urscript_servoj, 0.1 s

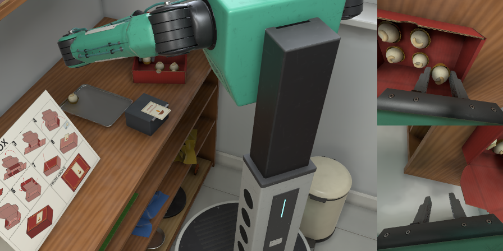R joints 71 32 -108 111 10 -69 100, 601 -83 976, 75 10 -65, -10 99 4, 38. L joints 57 36 -82 86 55 -63 32, 646 178 885, 25 -10 -96, 39 92 1, 40. Torso joints 806. Base. Camera -883 567 1999, 68 -25 -69, -35 -94 -1
servoj([1.2331, 0.5626, -1.8837, 1.9316, 0.1826, -1.2013, 1.7529]) # right
rq_move(166) # right
servoj([0.9906, 0.6204, -1.4335, 1.4968, 0.9598, -1.1045, 0.5505]) # left
rq_move(161) # left
set_torso([0.806])
set_base([0.000, 0.000, 0.0000])

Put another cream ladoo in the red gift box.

servoj([0.9519, 0.5829, -1.4380, 1.4157, 0.9348, -1.0476, 0.5283]) # left
rq_move(164) # left
set_base([0.000, 0.000, -0.0005])
